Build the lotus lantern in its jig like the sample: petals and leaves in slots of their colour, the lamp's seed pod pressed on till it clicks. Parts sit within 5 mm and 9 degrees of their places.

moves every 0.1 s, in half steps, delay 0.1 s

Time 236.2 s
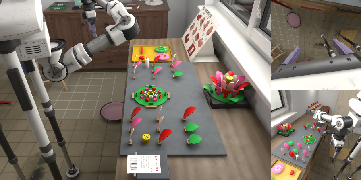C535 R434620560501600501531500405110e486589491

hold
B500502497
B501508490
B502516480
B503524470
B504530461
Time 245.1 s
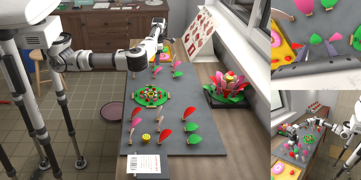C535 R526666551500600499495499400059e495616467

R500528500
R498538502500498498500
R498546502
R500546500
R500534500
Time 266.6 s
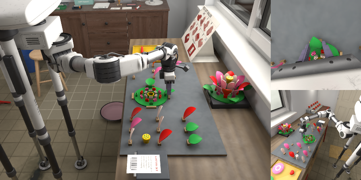C535 R535676487505600499496499400047e468604424

hold
hold
R500492500
R500482500
R501466494
R504446485e488472498
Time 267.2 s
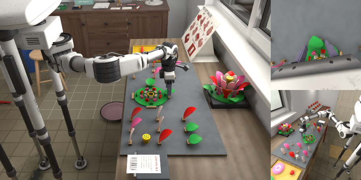C535 R534674487505600499496499400059e468603424

R507440467e481470493
R513450443e475478486
R520470420500500502500e472494478
R525488401e474504476
R526498393500500502500e476510477
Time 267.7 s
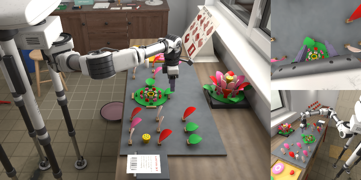C535 R537662476505600499496499400059e463598421

R525500389e481510481
R525500391498500502500e485514484
R527500390498500502500e492514489
R527502390e495512493
R527500390e499510496
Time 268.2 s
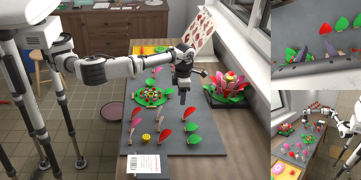C535 R544662448502600499496499400059e458601416

R525500401500502502500
R520500418
R515502441498500500500
R509500464
R505506483
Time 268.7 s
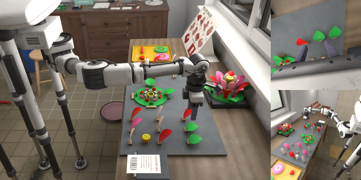C535 R550662425500600499496499400059e459605416

R503512493
R500514500
R500508502
R500502500
hold
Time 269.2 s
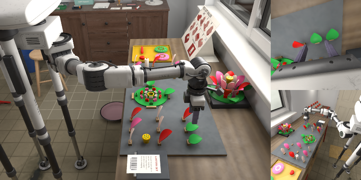C535 R550664423501600498496498400059e460606416

hold
R500506500
R500516500500500502500e502502502
R498534500e502508500
R498546500
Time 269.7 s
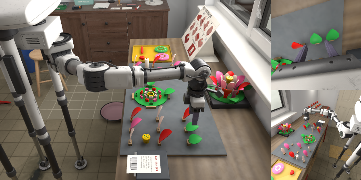C535 R550666423500600498496498400059e460607416

R498554500
R500552498
R500540500
R500526500
hold
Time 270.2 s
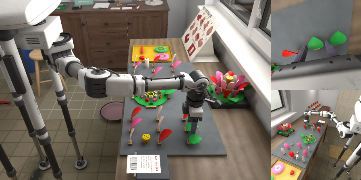C535 R550678423500600498496498400059e460612415

hold
R500500500
hold
R500500500500498500480
hold
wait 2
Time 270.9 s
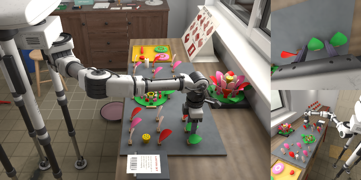C535 R550679423500600498497498400057e460613415

hold
hold
R500500500
R500490500
R500474500
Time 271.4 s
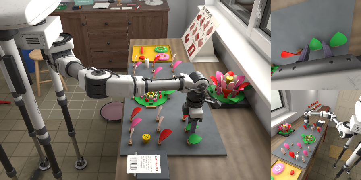C535 R550679423500600498497498400042e460613415

R500446500e499468504
R498424500500502500500e499456506
R493416507500508500500e493454505
R484422517500518500500e486460500
R467444534500538500500e470462490
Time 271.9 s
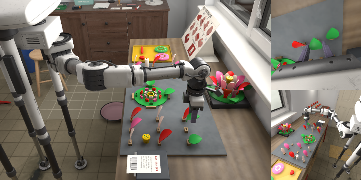C535 R549663424500600498493498400042e459605416

R449466550500558498500e457460482
R432488567500576498500e446458480
R423498577500588498500e444464480
R418502584500594498500e448484478
R416502584500596498500e460504478
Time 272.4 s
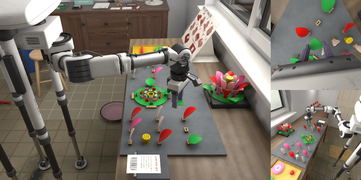C535 R534657439502600497437498422042e448595412

R416502582498596498500e469504485
R419504577498592498500e478504489
R430512568496580501500e491512491
R444524555498564500500
R465548536500542502500
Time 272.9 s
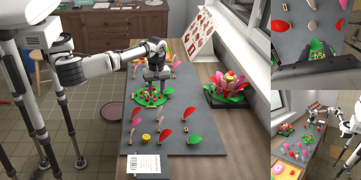C535 R514658458501600492401500489042e441596408

R481560519500522500500
R493556507500510500500
R498538502
R500518500
hold
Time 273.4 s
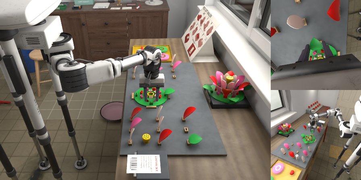C535 R510670462500600492400500504042e442600408

hold
R500500500
hold
R501504506500498502500
R502506512500496502500
R502508514
R502508510500498500500
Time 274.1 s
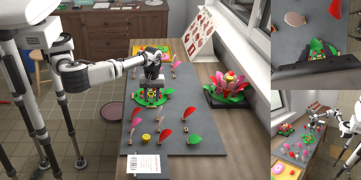C535 R511671463499600492400499502042e443601408

R501508506500498500500
R500510502
R500512502
R500512502
R500514502
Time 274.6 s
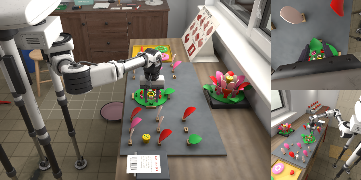C535 R511674464499600492400499501042e445603408

R500516502e502498502
R500512502e502498502
R500506500
hold
hold
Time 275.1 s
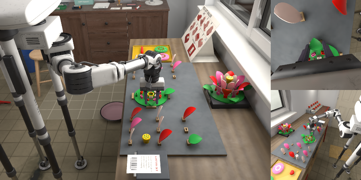C535 R511676465499600492400499501042e446603408

hold
R500502500500500500517
hold
hold
hold
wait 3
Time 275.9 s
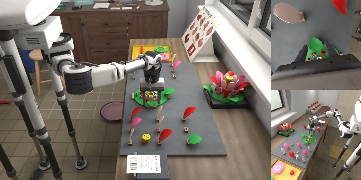C535 R511677465499600492400499501059e446603408

hold
R500494500
R500484500
R500466498
R503444495500496500500
R510434484502488500500
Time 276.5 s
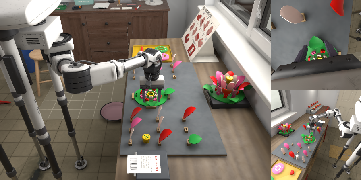C535 R511672464499600492400499501059e445602408

R521436468502476500500e486478500
R534452448502462500500e485490496
R546472430502448500500e491508493
R554490417502438502500e496526490
R559498410502434502500e503528493
